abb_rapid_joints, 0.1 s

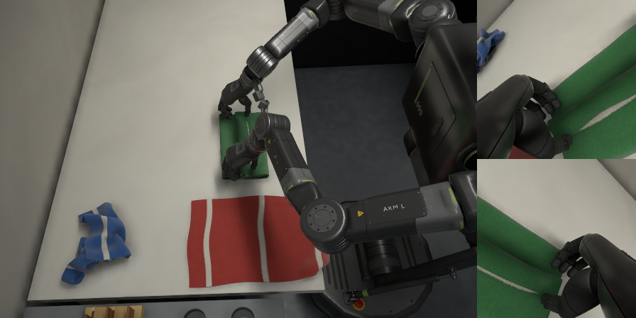R joints 61 57 -78 99 48 -59 51, 499 -289 836, -13 0 -99, 99 -1 -13, 40, tips 15 19 124, 21 74 125, 4 74 125, -13 73 122, -29 73 109. L joints 69 3 -89 78 39 -79 80, 489 -86 835, -13 0 -99, -99 1 13, 41, tips 15 -19 124, 21 -75 125, 4 -74 125, -13 -71 122, -28 -73 110. Torso joints 320. Base. Camera 483 540 1833, 2 -55 -84, -100 3 -4
T_ROB_R: MoveAbsJ [60.8,56.9,-77.5,99.3,48.4,-59.2,51.3], vmax, fine, tool0;
T_ROB_R: g_MoveTo 40.2;
T_ROB_R: Set_thumb [15.0,18.9,124.2];
T_ROB_R: Set_index [20.9,73.7,125.0];
T_ROB_R: Set_middle [3.8,74.4,125.0];
T_ROB_R: Set_ring [-12.8,73.3,121.8];
T_ROB_R: Set_little [-28.5,72.8,109.5];
T_ROB_L: MoveAbsJ [68.8,2.7,-89.2,78.2,38.8,-78.9,79.9], vmax, fine, tool0;
T_ROB_L: g_MoveTo 40.7;
T_ROB_L: Set_thumb [15.1,-18.7,123.9];
T_ROB_L: Set_index [20.7,-74.9,125.1];
T_ROB_L: Set_middle [4.1,-74.0,125.0];
T_ROB_L: Set_ring [-13.1,-70.8,121.7];
T_ROB_L: Set_little [-28.4,-72.6,110.1];
Set_torso [320.3];
Set_base [0.0,0.0,0.0];

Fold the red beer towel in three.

T_ROB_R: MoveAbsJ [60.2,57.5,-77.3,100.5,46.5,-58.3,52.7], vmax, fine, tool0;
T_ROB_R: g_MoveTo 40.4;
T_ROB_R: Set_thumb [14.8,19.1,124.4];
T_ROB_R: Set_index [21.0,74.8,125.8];
T_ROB_R: Set_middle [3.7,74.8,125.5];
T_ROB_R: Set_ring [-12.2,74.3,121.1];
T_ROB_R: Set_little [-27.6,76.5,108.7];
T_ROB_L: MoveAbsJ [68.9,2.9,-89.4,78.9,37.7,-79.0,80.7], vmax, fine, tool0;
T_ROB_L: g_MoveTo 40.0;
T_ROB_L: Set_thumb [15.1,-19.7,123.9];
T_ROB_L: Set_index [21.1,-74.1,125.5];
T_ROB_L: Set_middle [4.1,-74.3,125.3];
T_ROB_L: Set_ring [-12.7,-74.1,121.4];
T_ROB_L: Set_little [-27.8,-76.2,109.3];
